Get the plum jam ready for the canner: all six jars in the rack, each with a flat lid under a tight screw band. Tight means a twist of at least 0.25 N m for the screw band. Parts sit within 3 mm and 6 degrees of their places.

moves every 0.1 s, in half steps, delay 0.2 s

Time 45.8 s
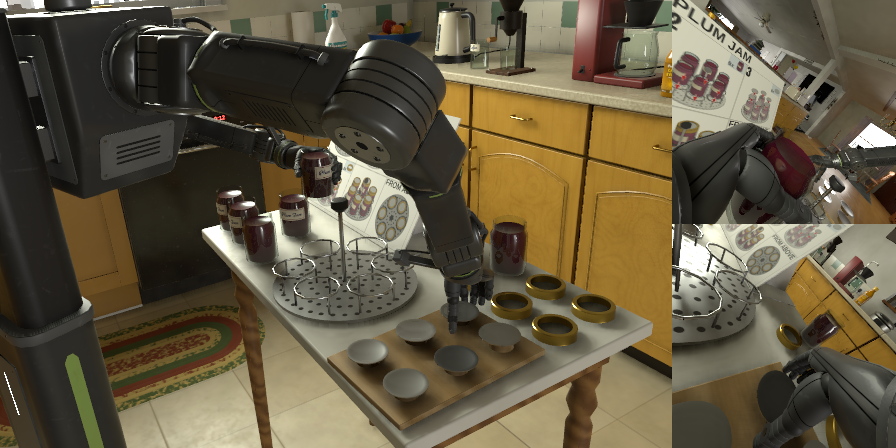C523 R541625453500600500544500590076t513495605i518584605m503584606r490584602l477581589e508526387 L484587533516516403401500484058t511501605i517431605m503430605r489428603l476427591e384556570

R497498501
hold
Lt500462498l502509501
Rt500502500i500498500m500498500r500498500l499497502
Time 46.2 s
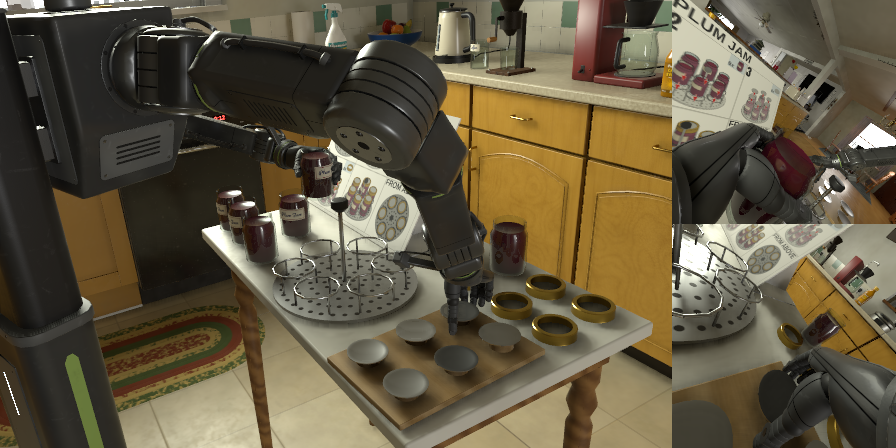C523 R541625453500600500544500590076t513495605i518584605m503584606r490584602l477581589e509526388 L484587533516516403401500484058t512501605i517431605m503430605r489428603l476427591e384556570

Rt500508500i500492500m500492500r500492500l499491502
Rt500511500i500489500m500489500r500489500l500490502
Rt500510500i500489500m500489500r500489500
Rt500509500i500496500m500495500r500496500
Rt500499500i500501500m500495500r500495500
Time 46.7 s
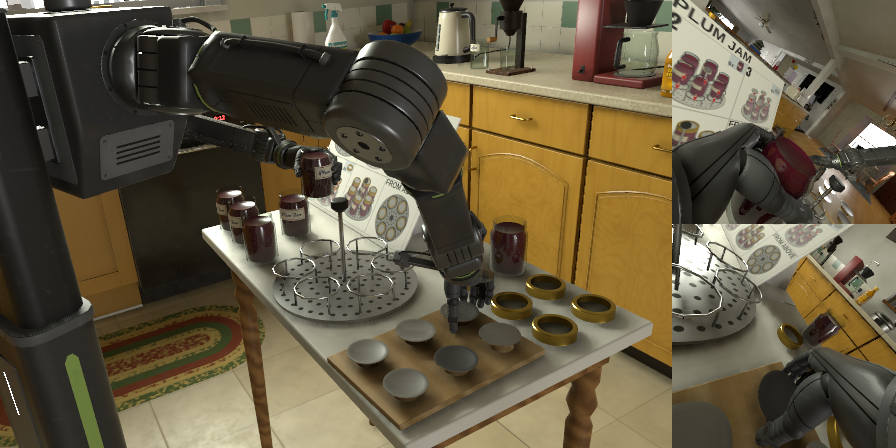C523 R541625453500600500544500590062t513502605i518576606m503576606r490576602l477572592e509526388 L484587533516516403401500484058t512501605i517431605m503430605r489428603l476427591e384556570

Rt500501500i500499500m500500499r500496500l500499500
Rt500499500
Rt500502500m500501500r500498500l500498500
hold
